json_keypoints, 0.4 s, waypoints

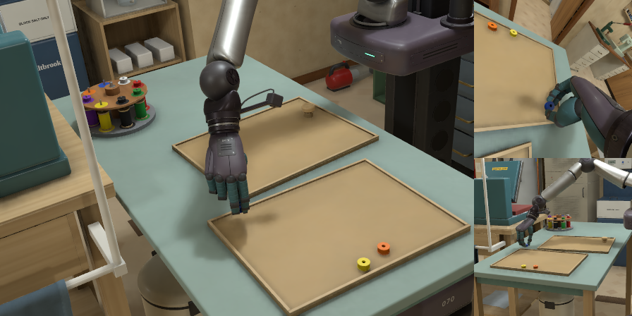R 637 284 831, 0 0 -100, 46 89 0, 14, tips 15 31 124, 24 60 125, 6 60 125, -9 40 60, -21 39 54. Base. Camera 1058 1156 1501, -38 -77 -51, -87 49 -10
{"arm": {"points": [636.9, 284.3, 951.2, 629.0, 269.0, 831.2, 644.7, 299.2, 831.2], "thumb": [15.1, 31.0, 123.8], "index": [23.9, 60.3, 125.1], "middle": [6.3, 59.9, 125.3], "ring": [-9.5, 40.0, 60.1], "little": [-20.7, 39.1, 54.2]}, "base": [0.0, 0.0, 0.000]}

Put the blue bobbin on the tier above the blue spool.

{"arm": {"points": [640.7, 219.0, 1039.6, 634.8, 210.6, 919.7, 646.5, 226.8, 919.6], "thumb": [16.1, 42.1, 120.7], "index": [22.8, 54.7, 123.3], "middle": [6.1, 54.8, 123.3], "ring": [-9.9, 40.5, 57.4], "little": [-20.8, 39.6, 52.1]}, "base": [0.0, 0.2, 0.000]}
